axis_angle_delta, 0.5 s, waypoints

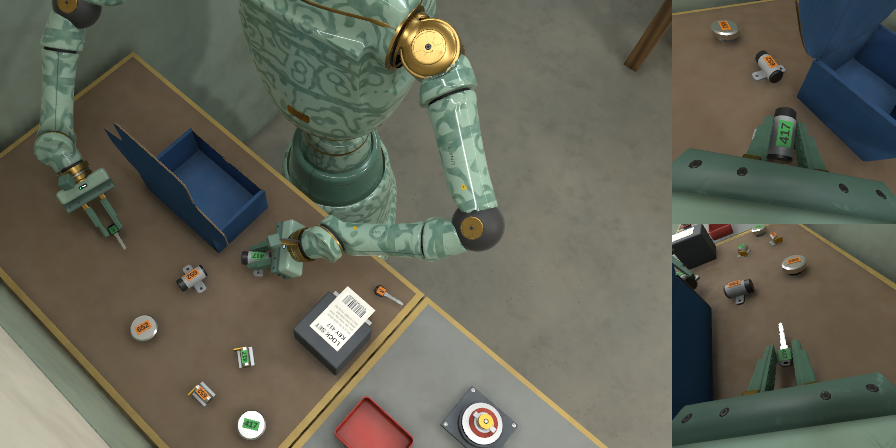R 570 -211 42, 28 76 -59, 94 -35 -1, 22. L 448 95 46, 40 -67 -62, -86 -51 0, 29. Base. Camera 758 511 1324, -34 -23 -91, -57 83 0

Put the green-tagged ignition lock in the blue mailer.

right position: 0.0 0.0 0.9; rotation: 0.80 0.60 0.00 0.5; gripper: 0.0
left position: 0.0 0.0 1.0; rotation: -0.23 -0.36 -0.90 0.1; gripper: 1.9
base: 0.0 0.0 0.0
